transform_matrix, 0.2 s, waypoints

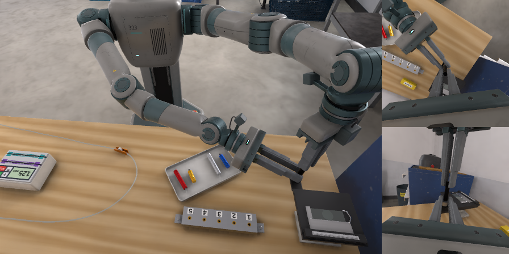R 792 441 102, 56 82 -11, 83 -56 0, 18. L 794 444 160, 5 2 -100, -45 90 -1, 13. Camera 1063 158 635, -65 1 -76, 5 100 -3
right matrix: 0.056 0.830 0.555 0.792 0.089 -0.558 0.825 0.441 0.994 0.003 -0.105 0.102; gripper: 0.018
left matrix: -0.894 -0.445 0.051 0.794 -0.445 0.895 0.015 0.444 -0.053 -0.009 -0.999 0.160; gripper: 0.013

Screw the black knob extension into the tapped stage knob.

right matrix: 0.057 0.829 0.557 0.792 0.091 -0.560 0.824 0.441 0.994 0.003 -0.108 0.103; gripper: 0.000
left matrix: -0.823 -0.565 0.047 0.794 -0.566 0.825 0.012 0.444 -0.045 -0.016 -0.999 0.160; gripper: 0.023
